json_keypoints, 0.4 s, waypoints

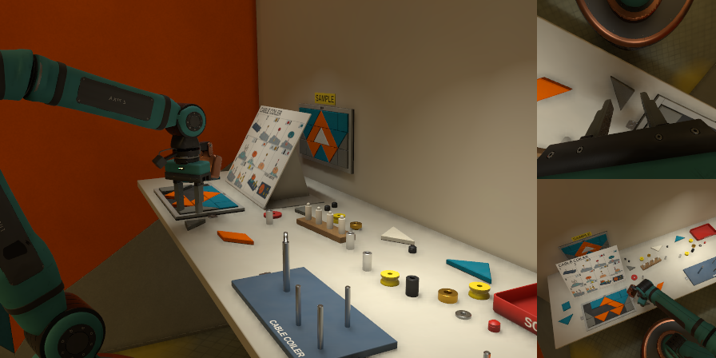R 403 6 50, 0 1 -100, -35 94 1, 48. Camera -246 -1051 389, 64 74 -22, 75 -66 -3
{"arm": {"points": [402.9, 4.3, 170.4, 414.8, -26.3, 50.0, 390.9, 37.6, 50.8]}}

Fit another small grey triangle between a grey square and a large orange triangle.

{"arm": {"points": [402.2, 2.3, 157.0, 413.9, -29.2, 36.9, 390.3, 34.7, 37.2]}}
